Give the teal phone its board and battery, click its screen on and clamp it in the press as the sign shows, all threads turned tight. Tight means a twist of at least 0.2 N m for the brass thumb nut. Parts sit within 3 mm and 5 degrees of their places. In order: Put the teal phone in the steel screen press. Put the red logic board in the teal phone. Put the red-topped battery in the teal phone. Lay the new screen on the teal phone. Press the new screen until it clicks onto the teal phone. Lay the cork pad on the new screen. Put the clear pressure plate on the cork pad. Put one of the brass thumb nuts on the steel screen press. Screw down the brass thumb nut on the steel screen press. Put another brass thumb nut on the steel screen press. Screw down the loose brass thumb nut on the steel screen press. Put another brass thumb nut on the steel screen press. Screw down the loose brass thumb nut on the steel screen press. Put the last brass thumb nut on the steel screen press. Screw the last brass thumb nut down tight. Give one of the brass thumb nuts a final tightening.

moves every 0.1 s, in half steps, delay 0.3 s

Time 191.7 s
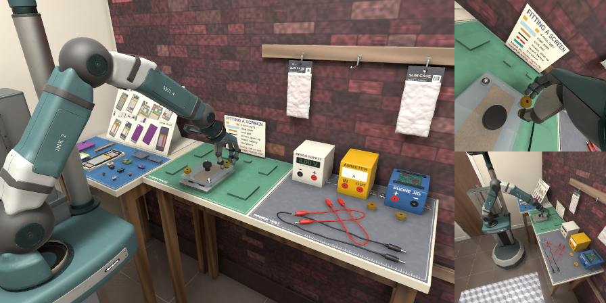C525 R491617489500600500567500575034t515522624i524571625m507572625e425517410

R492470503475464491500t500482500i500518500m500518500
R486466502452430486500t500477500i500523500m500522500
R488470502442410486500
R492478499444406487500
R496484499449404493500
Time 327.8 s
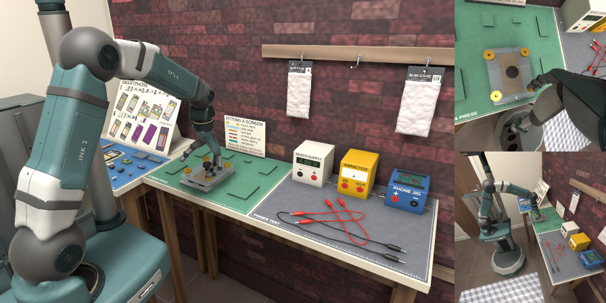C525 R468608468441581500581559503083t515497624i524595626m507597625e436512392

Ri501514497
hold
R498516500496510503500
R501518510496552503500
R503518520496596503500
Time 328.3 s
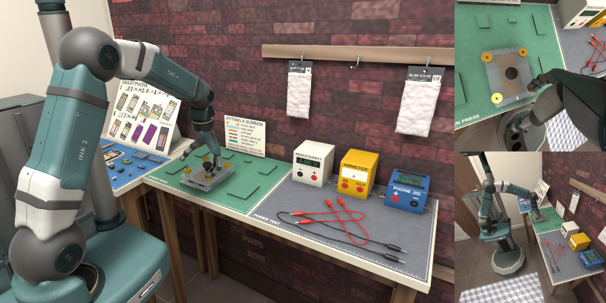C525 R467608468441580502580559501084t515497624i524596625m507596626e436513392

R507516523496620503500i502514496
R513518522496626503500m499504500
R518518518496628503500
R522518513498628502500
R525516507498628500500i501515497
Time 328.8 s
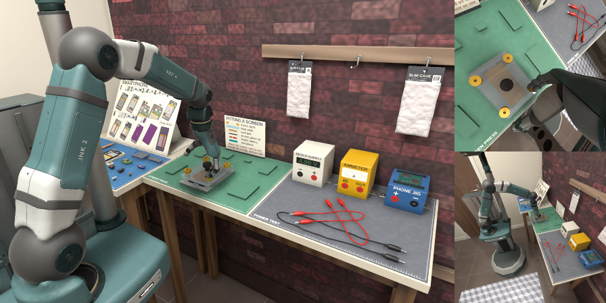C525 R469607474453580538563560451083t515497624i524595625m507596626e436513393

R525514503500618500500m499504500
R514502500500576500500
R504492499500524500500
R490492497500460500500i501514496
R479496497502408500500i501508497m500498500
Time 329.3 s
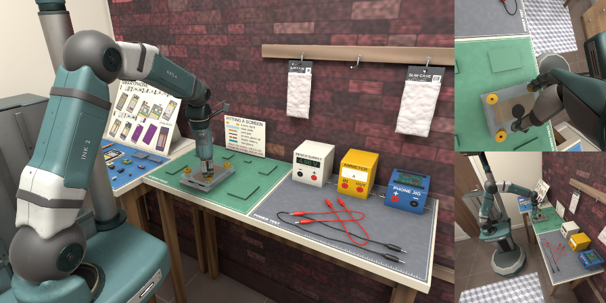C525 R477607477505580560493560420083t515497624i524595626m507597626e436514396

R475498495502382500500i500496501m500497500
R475500491500378500500i499489503
R478500485500376500500i499488503
R481500478500376500500
R487500476500376500500
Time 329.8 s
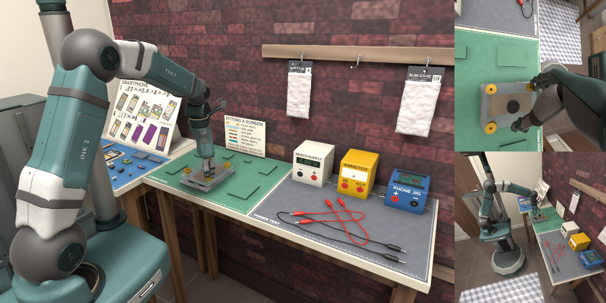C525 R472606476474580554535560428089t515497624i525606623m506597626e435513393

R490500473500376500500
R498500472500376500500
R502500471500376500500
R511500474500376500500
R515500478500376500500
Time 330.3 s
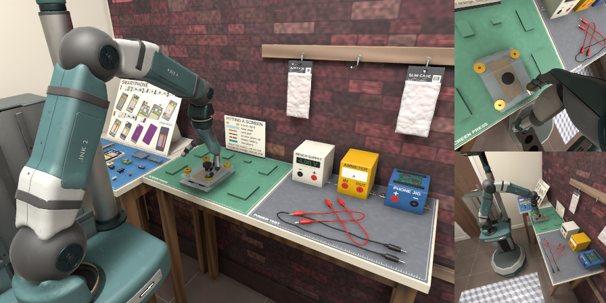C525 R467606468440580500580560500084t515497624i524596625m506597626e436513392

R520500481500376500500
R522500485500376500500
R527500490500376500500
R528500496500376500500
R527500504500376500500
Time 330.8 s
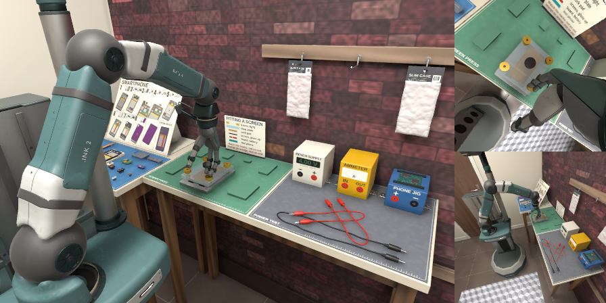C525 R472606460473580446535560572084t515497624i524596625m506597626e438514394

R526500511500376500500
R522500515500376500500
R518500518500376500500
R513500522500376500500
R509500525500376500500
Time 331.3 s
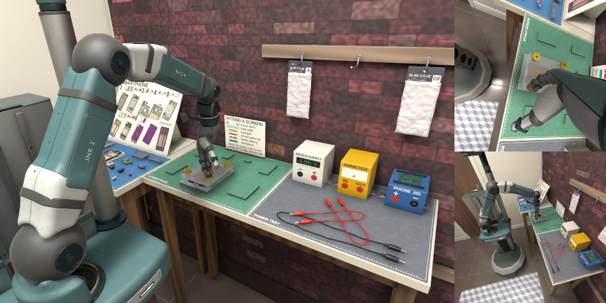C525 R481606460531580449459560568084t515497624i524596625m506597626e439516397

R502500528500376500500
R497500527500376500500
R489500526500378500500
R487502522500386500500
R490512513500426500500
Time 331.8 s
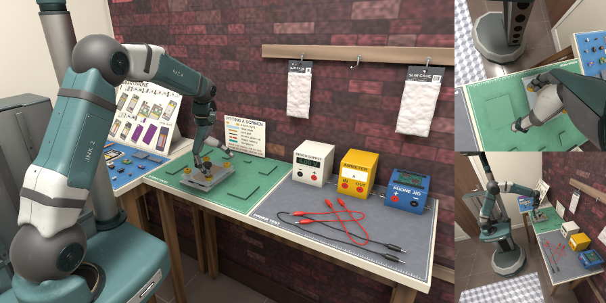C525 R485606469560580506421560493084t515497624i524596626m506597626e438516398

R497522504500478500500
R505518493500544500500
R514514484500596500500
R515512480502620500500m501501500
R513512474502626498500i500505499
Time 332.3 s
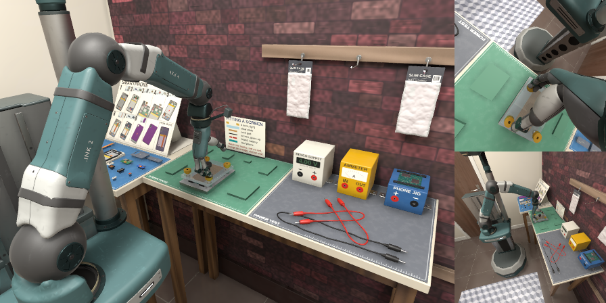C525 R482608474541580544445560442082t515497624i524593626m506595625e437515398

R506512473502626498500i500506499m501502500
R500512472500628500500i500507499
R494510473500628500500i501508499
R489512475500628500500i501508499
R483512478500626500500i501509498m501502501
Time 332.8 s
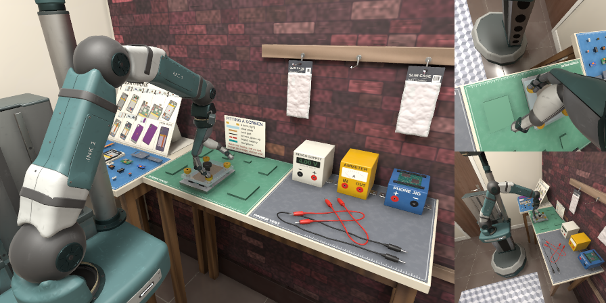C525 R484608466558580486422560518081t515497624i523592626m506595625e439517399

R480512483500618500500i501509498
R486512488500578500500i501510498
hold
Ri501510498
R501512496496502503500
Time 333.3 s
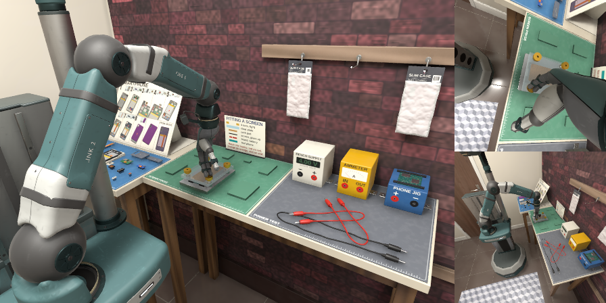C525 R479608460521580444473560576082t515497624i523593625m507596625e439516397

Ri501510498
Ri501511498
R499512494496510503500
R489512495496552503500
R479512497496596503500i501512498
R474512501498620502500
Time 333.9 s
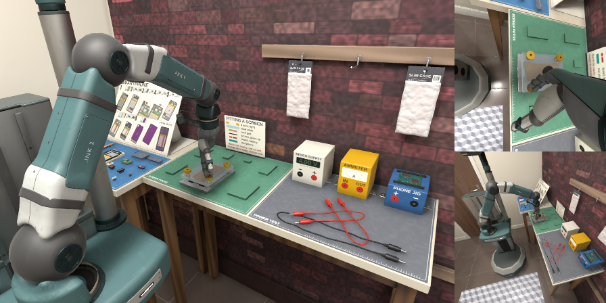C525 R478608460513581442484559579083t515497624i524594625m507596625e439515396

R475514507498626502500i501512497
R478514513496628503500m499501501
R480512519497628504500i501513497
R485512522497626504500i501513497
R491512523496626503500i501513497
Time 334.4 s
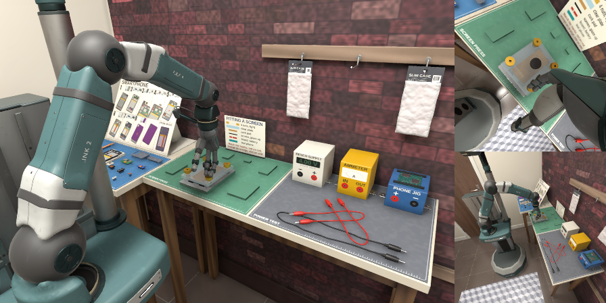C525 R471608461463581455551558563083t515497624i524594626m507596625e438514394

R497514525496626503500m500502500
R503514526496628503500i501514496
R509514525498628502500
R513510522498618502500t500506500i501503499m501495500
R508492513498576502500t500512500i501490500m501500500
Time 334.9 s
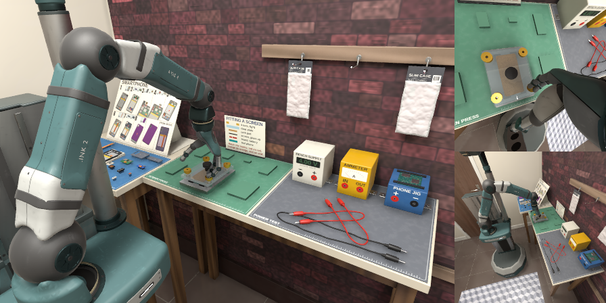C525 R468608470442580514578560483083t515497624i524594626m506596625e436513393

R503474506498526500500t500511500i500488500
R496468497500470500500t500511500i500487500m500502500
R490476487500428500500t500510500i500488500
R489486481500408500500t500510500i500489500
R491492479500406500500t500509500i500495500
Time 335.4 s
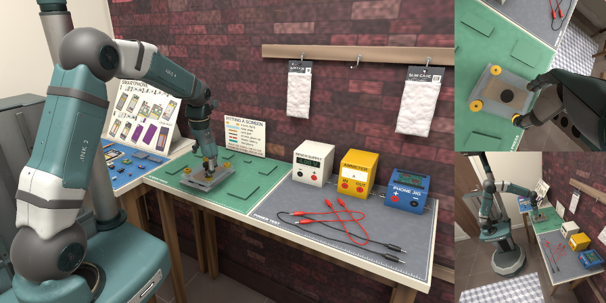C525 R470606475462580547551560438068t515507625i524586625m507595625e435513393

R495496476505404495500t500502500i500497500
R503502475511404490500t500502500
R509510477519406479500t500501499i500498500m500497500
R515518480526408470500t501513497i499493499m500491500
R516520486527406462500t500501500i500499500m500490500
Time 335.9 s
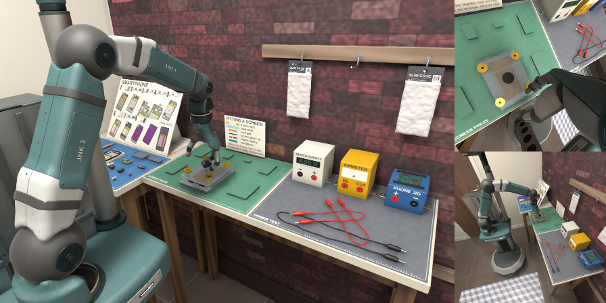C525 R467602468441581505581559499050t515519625i524573625m507596625e435511389

R517522494524406454500i500502500m500488500
R515522504521406447500m500488500
R511520511518408441500m500488500
R504518516514408436500t500508498i500496499m500498499
R498518516511416434500t502521495i499490498m500495498
